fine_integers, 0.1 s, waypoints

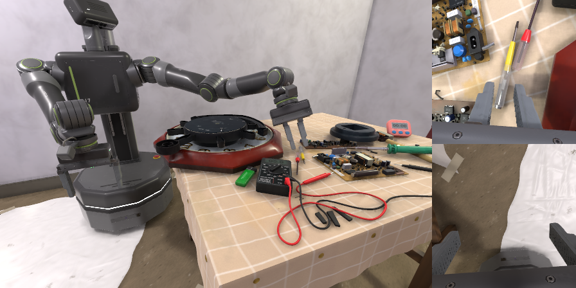R 599 25 492, 0 0 -100, 0 -100 0, 110. L 712 608 574, 46 8 -88, -43 -85 -31, 24. Camera 1150 207 795, -89 28 -36, 32 95 -3
59863,2504,49246,31395,-7,-35,11000,71220,60828,57429,-27597,7503,-6445,2400

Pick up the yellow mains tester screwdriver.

59863,2502,49244,31407,-4,-18,11000,71295,61162,56758,-27590,7507,-6436,2400
